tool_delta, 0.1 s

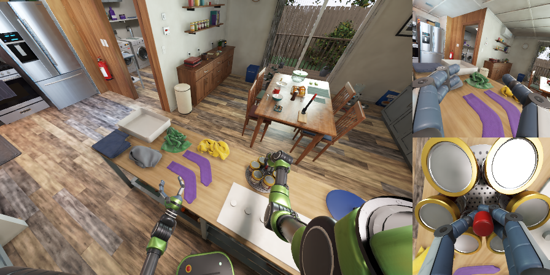R 428 861 527, 0 100 0, 3 0 -100, 0, tips 0 -9 143, 12 3 144, -12 1 145. L -197 721 364, -26 -17 95, 96 -11 24, 76, tips 0 47 145, 12 -46 147, -12 -47 147. Base. Camera 1834, 0 71 70, 100 0 0

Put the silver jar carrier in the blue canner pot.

R500501489500500500500t500521489i500486493m500483491 L500499500500500500501t500500500i500500500m500500500 B500500500
